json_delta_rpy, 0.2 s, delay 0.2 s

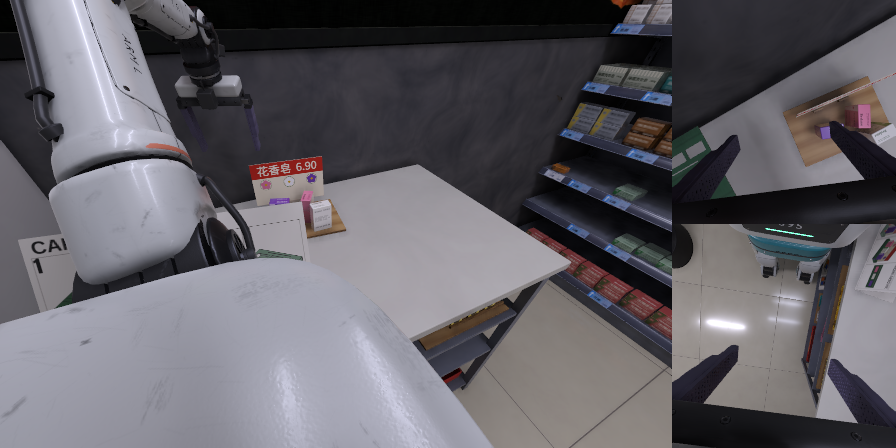R 372 21 510, 0 0 -100, 0 100 0, 128. L 126 812 257, 9 22 -97, 93 -37 0, 128. Base. Head 66 38. Camera 105 79 523, 32 72 -62, 91 -41 0

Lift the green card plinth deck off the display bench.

{"base": {"forward": 0.0, "left": 0.0, "turn_left": 6.1}}
